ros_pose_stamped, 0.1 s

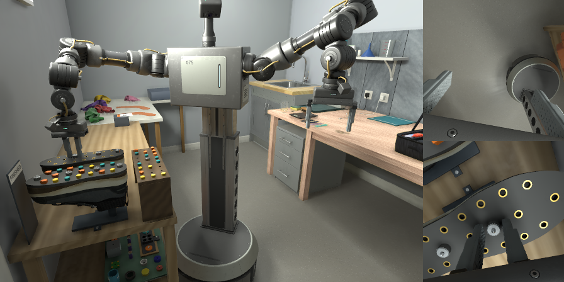R 572 -354 202, 0 0 -100, 42 -91 0, 25. L 366 516 327, 0 0 -100, 0 -100 0, 110. Base. Camera 1236 421 569, -89 -31 -34, -33 95 -1
right_pose: {position: {x: 0.5717, y: -0.3535, z: 0.2023}, orientation: {x: -0.976, y: -0.217, z: -0.002, w: 0.001}}
right_gripper: {position: 0.0248}
left_pose: {position: {x: 0.3664, y: 0.5164, z: 0.3273}, orientation: {x: 1.000, y: 0.000, z: 0.000, w: 0.000}}
left_gripper: {position: 0.1100}
base: {forward: 0.0000, left: 0.0000, turn_left: 0.000}

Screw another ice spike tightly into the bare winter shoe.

right_pose: {position: {x: 0.5720, y: -0.3535, z: 0.2022}, orientation: {x: -0.894, y: -0.448, z: -0.001, w: 0.002}}
left_pose: {position: {x: 0.3663, y: 0.5163, z: 0.3275}, orientation: {x: 1.000, y: 0.000, z: 0.000, w: 0.000}}
